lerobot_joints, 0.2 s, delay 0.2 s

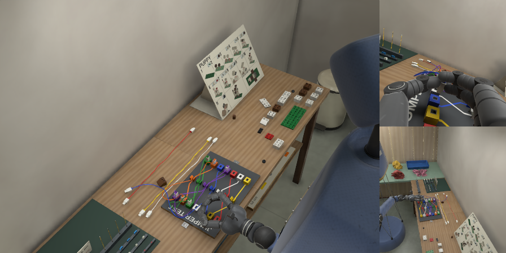R joints 9 37 -85 113 76 -14 86, 565 -104 85, 99 9 -7, 11 -94 33, 0, tips 0 -15 159, 15 1 154, -15 14 162. Torso joints 844. Base. Camera -81 654 1445, 49 -52 -69, -73 -68 -1
{"j1.pos": 9.4, "j2.pos": 36.9, "j3.pos": -84.6, "j4.pos": 112.5, "j5.pos": 76.4, "j6.pos": -13.7, "j7.pos": 86.1, "grip.pos": 0, "thumb_x.pos": 0.0, "thumb_y.pos": -14.7, "thumb_z.pos": 159.1, "index_x.pos": 15.2, "index_y.pos": 0.6, "index_z.pos": 154.4, "middle_x.pos": -15.2, "middle_y.pos": 13.8, "middle_z.pos": 162.5, "t1.pos": 843.8, "forward.pos": 0.0, "left.pos": 0.0, "turn_left.pos": 0.0}

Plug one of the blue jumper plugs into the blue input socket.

{"j1.pos": 7.7, "j2.pos": 36.4, "j3.pos": -82.7, "j4.pos": 110.8, "j5.pos": 74.6, "j6.pos": -12.6, "j7.pos": 87.3, "grip.pos": 0, "thumb_x.pos": 0.0, "thumb_y.pos": 5.3, "thumb_z.pos": 145.1, "index_x.pos": 15.2, "index_y.pos": -4.9, "index_z.pos": 150.8, "middle_x.pos": -15.2, "middle_y.pos": -8.2, "middle_z.pos": 149.5, "t1.pos": 844.1, "forward.pos": 0.1, "left.pos": 0.0, "turn_left.pos": 0.0}
